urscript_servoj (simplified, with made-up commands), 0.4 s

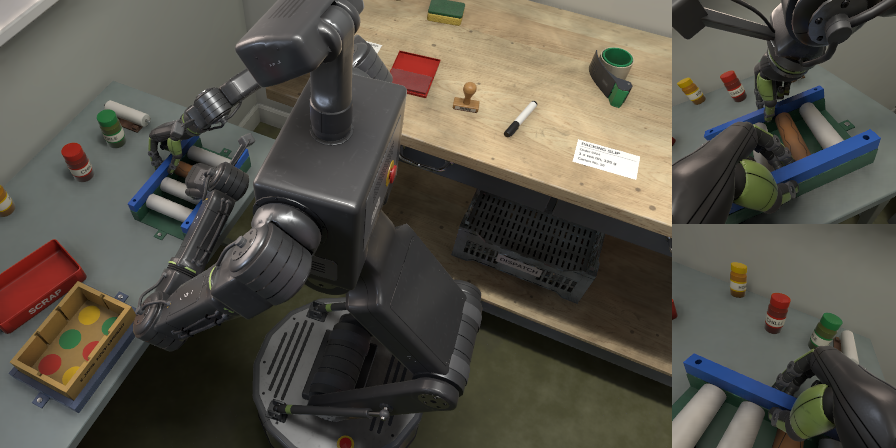R joints 53 50 -77 114 -154 56 -92, 494 -134 57, 10 35 -93, 99 -12 6, 14, tips 15 31 125, 24 59 126, 6 59 125, -10 40 66, -22 39 59. L joints 42 12 -81 118 6 -85 90, 348 -115 58, 1 -36 -93, -99 12 -5, 14, tips 15 -34 125, 24 -63 126, 6 -63 125, -9 -40 66, -21 -39 59. Torso joints 412. Base. Camera -201 628 1147, 19 -55 -81, -95 -32 0
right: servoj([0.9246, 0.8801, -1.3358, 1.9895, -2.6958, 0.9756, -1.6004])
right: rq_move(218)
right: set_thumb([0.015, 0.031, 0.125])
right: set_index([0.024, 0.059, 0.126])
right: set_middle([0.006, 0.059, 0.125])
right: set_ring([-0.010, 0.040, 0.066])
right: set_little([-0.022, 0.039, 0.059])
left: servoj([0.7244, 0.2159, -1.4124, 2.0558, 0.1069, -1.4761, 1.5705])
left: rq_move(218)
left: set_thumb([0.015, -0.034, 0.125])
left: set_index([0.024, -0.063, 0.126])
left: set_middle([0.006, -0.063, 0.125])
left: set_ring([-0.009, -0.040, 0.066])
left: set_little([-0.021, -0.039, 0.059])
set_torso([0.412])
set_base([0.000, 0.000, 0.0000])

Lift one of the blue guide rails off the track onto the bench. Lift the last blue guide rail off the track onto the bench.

right: servoj([0.9394, 0.8834, -1.3304, 2.0068, -2.6774, 0.9950, -1.6051])
right: rq_move(255)
right: set_thumb([0.020, 0.072, 0.105])
right: set_index([0.020, 0.040, 0.117])
right: set_middle([0.005, 0.040, 0.115])
right: set_ring([-0.010, 0.040, 0.061])
right: set_little([-0.020, 0.040, 0.055])
left: servoj([0.7327, 0.2143, -1.4004, 2.0728, 0.1198, -1.4965, 1.5644])
left: rq_move(254)
left: set_thumb([0.020, -0.071, 0.105])
left: set_index([0.020, -0.040, 0.117])
left: set_middle([0.005, -0.041, 0.115])
left: set_ring([-0.010, -0.040, 0.061])
left: set_little([-0.020, -0.039, 0.055])
set_base([0.000, 0.000, -0.0001])
